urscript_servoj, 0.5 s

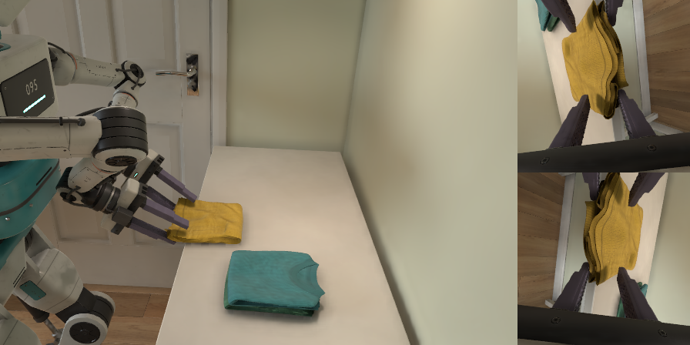R joints 90 -12 -133 117 -153 94 58, 406 42 26, 82 12 -56, 57 -4 82, 47. L joints 63 56 -117 138 -17 -74 15, 414 166 25, 80 -16 -57, -57 4 -82, 48. Torso joints 307. Base. Camera 532 -817 630, 7 89 -45, 100 -5 5
servoj([1.5705, -0.2043, -2.3145, 2.0403, -2.6780, 1.6417, 1.0139]) # right
rq_move(162) # right
servoj([1.1039, 0.9801, -2.0450, 2.4125, -0.2937, -1.2947, 0.2685]) # left
rq_move(160) # left
set_torso([0.307])
set_base([0.000, 0.000, 0.0000])

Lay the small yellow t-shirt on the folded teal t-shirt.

servoj([1.5542, -0.2129, -2.3251, 2.0310, -2.6856, 1.6472, 1.0210]) # right
rq_move(190) # right
servoj([1.0878, 0.9751, -2.0495, 2.4035, -0.3128, -1.2966, 0.2761]) # left
rq_move(186) # left
set_base([0.000, 0.000, -0.0002])
